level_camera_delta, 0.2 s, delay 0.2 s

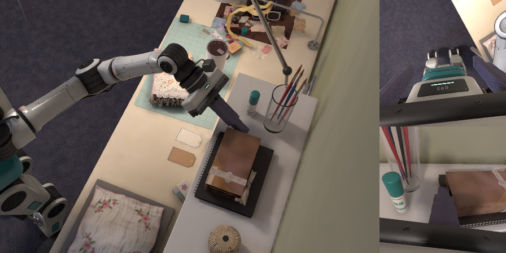R 167 1085 563, 71 50 -50, -57 0 -82, 0. L -446 982 892, 0 100 0, 69 0 -73, 128. Camera 1621, 2 88 47, 100 -3 0

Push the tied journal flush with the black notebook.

R499500497500500500500 L500500500
